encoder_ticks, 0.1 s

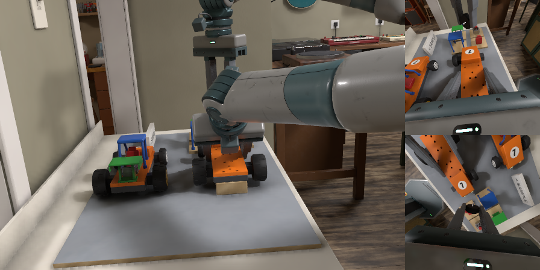R joints 118 52 -120 106 -76 79 10, 580 -333 132, 0 0 -100, 62 -78 0, 40. L joints 83 13 -95 80 -58 43 -53, 614 -189 52, -15 -76 -64, -98 19 0, 66. Torso joints 614. Camera 813 598 343, -18 -94 -29, -98 21 -7
3391,2639,686,3258,1184,2942,2166,40,2988,2194,962,2955,1391,2540,1447,66,614

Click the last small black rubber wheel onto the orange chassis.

3412,2609,672,3323,1195,2914,2497,0,2990,2193,960,2954,1390,2541,1449,56,614
